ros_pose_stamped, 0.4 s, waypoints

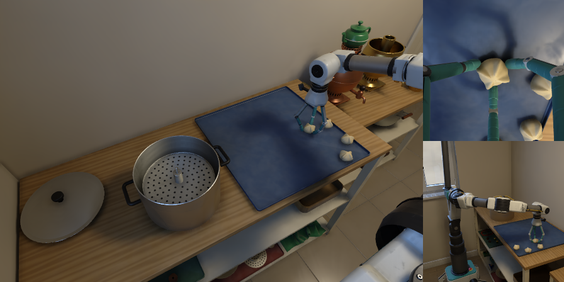R 562 -484 19, -5 -4 -100, -47 -88 6, 41, tips 0 -28 199, 23 13 200, -23 13 200. Base. Camera 72 262 799, 61 -33 -72, -51 -86 -4
pose: {position: {x: 0.5622, y: -0.4841, z: 0.0191}, orientation: {x: 0.970, y: -0.241, z: -0.019, w: 0.025}}
gripper: {position: 0.0414}
thumb: {thumb_x: 0.0000, thumb_y: -0.0281, thumb_z: 0.1992}
index: {index_x: 0.0234, index_y: 0.0131, index_z: 0.1997}
middle: {middle_x: -0.0230, middle_y: 0.0129, middle_z: 0.1998}
base: {forward: 0.0000, left: 0.0000, turn_left: 0.000}

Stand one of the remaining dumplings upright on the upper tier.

pose: {position: {x: 0.5615, y: -0.4663, z: 0.0830}, orientation: {x: 0.970, y: -0.241, z: -0.002, w: 0.019}}
gripper: {position: 0.0258}
thumb: {thumb_x: 0.0000, thumb_y: -0.0242, thumb_z: 0.1983}
index: {index_x: 0.0161, index_y: 0.0098, index_z: 0.1980}
middle: {middle_x: -0.0157, middle_y: 0.0087, middle_z: 0.1981}
base: {forward: 0.0000, left: -0.0001, turn_left: 0.000}
